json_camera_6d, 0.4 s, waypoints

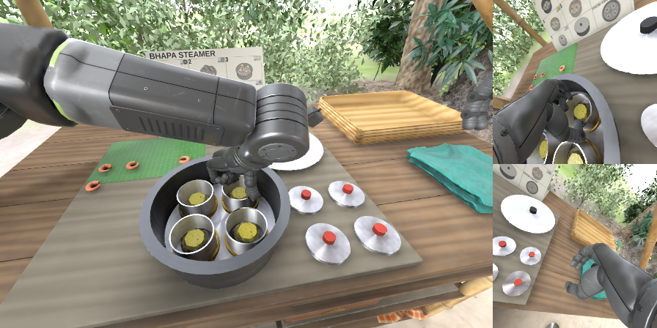R 348 -49 273, 1 78 62, 6 -62 78, 33, tips 15 23 124, 23 71 125, 7 71 125, -10 40 66, -21 39 59. L -15 50 418, 2 78 63, 63 48 -61, 29, tips 16 -17 107, 16 -78 108, 7 -43 74, -9 -40 65, -21 -39 59. Base. Camera 381, -2 -78 -63
{"right": {"position": [0.348, -0.049, 0.273], "rotation": [-0.998, -0.028, 0.059, 0.063, -0.623, 0.780], "gripper": 0.033, "thumb": [0.015, 0.023, 0.124], "index": [0.023, 0.071, 0.125], "middle": [0.007, 0.071, 0.125], "ring": [-0.010, 0.040, 0.066], "little": [-0.021, 0.039, 0.059]}, "left": {"position": [-0.015, 0.050, 0.418], "rotation": [0.773, -0.409, 0.485, 0.634, 0.478, -0.608], "gripper": 0.029, "thumb": [0.016, -0.017, 0.107], "index": [0.016, -0.078, 0.108], "middle": [0.007, -0.043, 0.074], "ring": [-0.009, -0.040, 0.065], "little": [-0.021, -0.039, 0.059]}, "base": [0.000, 0.000, 0.000]}

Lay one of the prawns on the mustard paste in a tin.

{"right": {"position": [0.348, -0.049, 0.273], "rotation": [-0.998, -0.027, 0.059, 0.063, -0.622, 0.780], "gripper": 0.033, "thumb": [0.015, 0.022, 0.124], "index": [0.023, 0.071, 0.125], "middle": [0.007, 0.071, 0.125], "ring": [-0.010, 0.040, 0.067], "little": [-0.021, 0.039, 0.059]}, "left": {"position": [-0.016, 0.028, 0.400], "rotation": [0.773, -0.409, 0.485, 0.634, 0.478, -0.607], "gripper": 0.029, "thumb": [0.016, -0.017, 0.106], "index": [0.016, -0.077, 0.107], "middle": [0.007, -0.043, 0.074], "ring": [-0.009, -0.040, 0.066], "little": [-0.021, -0.039, 0.059]}, "base": [0.000, 0.000, 0.001]}
